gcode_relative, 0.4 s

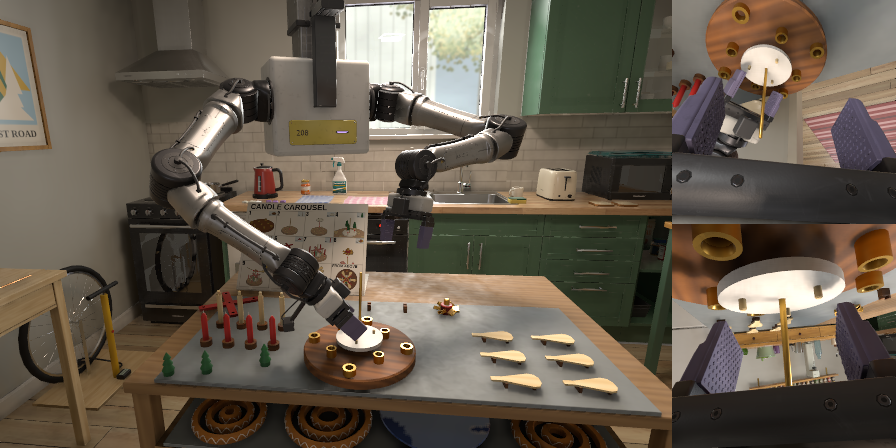R 489 -71 955, 5 67 -74, -100 7 0, 78. L 441 82 1113, 11 -20 -97, 88 47 0, 90. Base. Camera 1216 -350 1360, -92 31 -23, 33 95 -1

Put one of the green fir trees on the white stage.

T1 G91 G1 X-10.0 Y-57.7 Z43.7 A-4.7 B3.1 C-12.5 S48.5
